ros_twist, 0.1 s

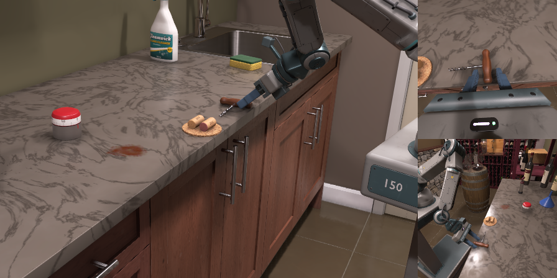R -37 -542 22, 16 -71 -69, -98 -22 0, 40. Camera 1057 193 452, -73 -57 -38, -63 78 4

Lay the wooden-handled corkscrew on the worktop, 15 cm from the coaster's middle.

twist: {linear: {x: 0.000, y: 0.000, z: 0.000}, angular: {x: 0.00, y: 0.00, z: 0.00}}
gripper: {position: 0.040}
